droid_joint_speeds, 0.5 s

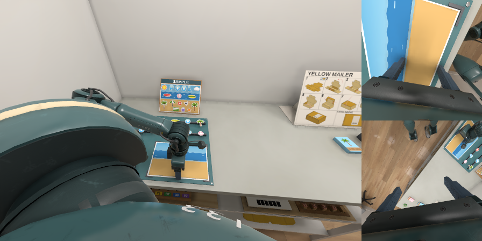R joints 152 16 -122 77 -32 99 -132, 408 -85 505, 0 0 -100, 0 100 0, 110. L joints 39 70 -71 129 -121 78 9, 295 273 16, -1 0 -100, -77 -64 1, 82. Torso joints 468. Base. Head 45 42. Camera 89 59 548, 52 52 -67, 71 -71 0

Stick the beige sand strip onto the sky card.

[0.00, 0.00, 0.00, 0.00, 0.00, 0.00, 0.00, 0.00, 0.03, 0.02, 0.03, 0.03, 0.04, 0.04, 0.00, 0.43, 0.000, 0.000, 0.000, 0.000, 0.00, 0.00]
